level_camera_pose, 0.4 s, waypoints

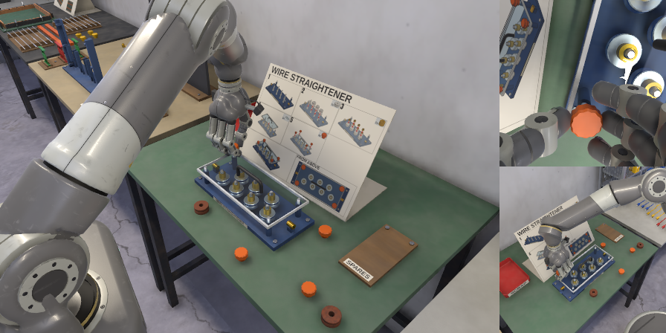R -69 623 944, -1 100 0, -63 0 -78, 26, tips 0 -23 176, 30 17 176, 0 27 179, -30 17 176. Base. Camera 725, -2 60 80, 100 4 0
R483656486499600500437500422026t500500500i500500500m500500500r500500500 B500500500

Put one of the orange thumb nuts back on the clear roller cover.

R483657486500600500437500422011t500509497m500485496
